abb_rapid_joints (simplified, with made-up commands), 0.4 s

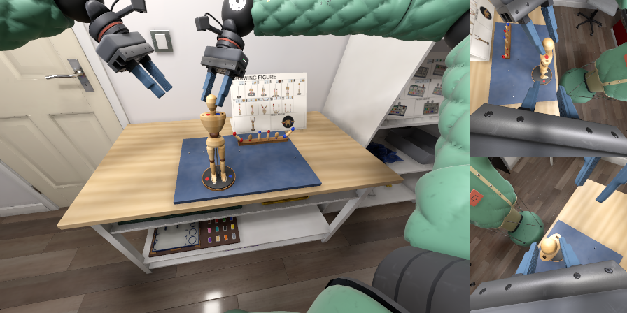R joints 127 48 -108 117 -32 73 -68, 567 -91 323, -35 46 -82, 80 60 0, 41. L joints 106 44 -78 115 -49 77 -38, 593 26 353, -22 -54 -81, -92 39 0, 34. Torso joints 458. Camera 142 -25 486, 73 -22 -65, -29 -96 0
T_ROB_R: MoveAbsJ [127.4,48.3,-108.1,117.1,-32.1,73.5,-67.6], v10, fine, tool0;
T_ROB_R: g_MoveTo 41.1;
T_ROB_L: MoveAbsJ [105.5,43.8,-78.4,114.6,-48.7,76.6,-37.8], v10, fine, tool0;
T_ROB_L: g_MoveTo 34.4;
Set_torso [458.0];

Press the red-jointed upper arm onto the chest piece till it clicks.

T_ROB_R: MoveAbsJ [129.6,50.9,-108.2,113.4,-30.4,79.7,-70.0], v150, fine, tool0;
T_ROB_L: MoveAbsJ [103.2,39.2,-81.5,111.9,-53.8,71.6,-35.6], v200, fine, tool0;
